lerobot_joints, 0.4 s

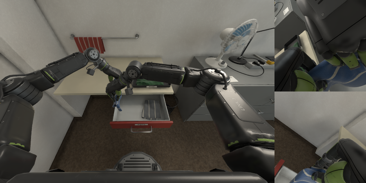R joints 85 13 -88 92 93 -51 -14, 418 127 934, 1 5 -100, 0 100 5, 0, tips 16 37 126, 22 51 126, 4 53 126, -12 48 122, -27 49 109. L joints 83 38 -81 80 110 -71 -52, 523 132 935, -1 4 -100, -1 100 4, 0, tips 14 -38 123, 17 -54 126, 5 -52 125, -12 -47 122, -28 -49 109. Torso joints 393. Base. Head 0 49. Camera 102 1 1359, 66 0 -75, 0 -100 0
{"right_j1.pos": 84.8, "right_j2.pos": 13.3, "right_j3.pos": -88.3, "right_j4.pos": 92.5, "right_j5.pos": 93.2, "right_j6.pos": -51.3, "right_j7.pos": -14.3, "right_grip.pos": 0, "right_thumb_x.pos": 15.7, "right_thumb_y.pos": 36.7, "right_thumb_z.pos": 125.6, "right_index_x.pos": 22.1, "right_index_y.pos": 51.5, "right_index_z.pos": 126.0, "right_middle_x.pos": 4.2, "right_middle_y.pos": 52.5, "right_middle_z.pos": 126.3, "right_ring_x.pos": -12.3, "right_ring_y.pos": 47.7, "right_ring_z.pos": 122.1, "right_little_x.pos": -27.3, "right_little_y.pos": 48.6, "right_little_z.pos": 109.3, "left_j1.pos": 82.6, "left_j2.pos": 38.5, "left_j3.pos": -80.6, "left_j4.pos": 79.6, "left_j5.pos": 110.1, "left_j6.pos": -71.4, "left_j7.pos": -52.3, "left_grip.pos": 0, "left_thumb_x.pos": 14.2, "left_thumb_y.pos": -38.1, "left_thumb_z.pos": 123.2, "left_index_x.pos": 16.5, "left_index_y.pos": -53.8, "left_index_z.pos": 125.5, "left_middle_x.pos": 4.8, "left_middle_y.pos": -52.0, "left_middle_z.pos": 124.6, "left_ring_x.pos": -12.5, "left_ring_y.pos": -47.2, "left_ring_z.pos": 121.8, "left_little_x.pos": -27.8, "left_little_y.pos": -49.0, "left_little_z.pos": 109.4, "t1.pos": 393.1, "forward.pos": 0.0, "left.pos": 0.0, "turn_left.pos": 0.0, "pan.pos": -0.1, "tilt.pos": 48.7}

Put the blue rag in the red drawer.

{"right_j1.pos": 82.1, "right_j2.pos": 19.2, "right_j3.pos": -88.3, "right_j4.pos": 98.7, "right_j5.pos": 90.9, "right_j6.pos": -48.0, "right_j7.pos": -13.9, "right_grip.pos": 0, "right_thumb_x.pos": 19.3, "right_thumb_y.pos": 72.7, "right_thumb_z.pos": 108.7, "right_index_x.pos": 19.2, "right_index_y.pos": 32.0, "right_index_z.pos": 117.1, "right_middle_x.pos": 4.8, "right_middle_y.pos": 42.3, "right_middle_z.pos": 121.2, "right_ring_x.pos": -12.2, "right_ring_y.pos": 47.7, "right_ring_z.pos": 121.9, "right_little_x.pos": -27.1, "right_little_y.pos": 48.5, "right_little_z.pos": 109.3, "left_j1.pos": 82.7, "left_j2.pos": 35.9, "left_j3.pos": -82.4, "left_j4.pos": 82.0, "left_j5.pos": 106.5, "left_j6.pos": -70.1, "left_j7.pos": -47.2, "left_grip.pos": 0, "left_thumb_x.pos": 18.5, "left_thumb_y.pos": -66.3, "left_thumb_z.pos": 110.1, "left_index_x.pos": 19.9, "left_index_y.pos": -35.0, "left_index_z.pos": 117.5, "left_middle_x.pos": 5.0, "left_middle_y.pos": -43.7, "left_middle_z.pos": 120.4, "left_ring_x.pos": -12.5, "left_ring_y.pos": -47.1, "left_ring_z.pos": 121.8, "left_little_x.pos": -27.6, "left_little_y.pos": -49.9, "left_little_z.pos": 109.4, "t1.pos": 393.1, "forward.pos": 0.0, "left.pos": 0.0, "turn_left.pos": 0.0, "pan.pos": -0.1, "tilt.pos": 48.7}
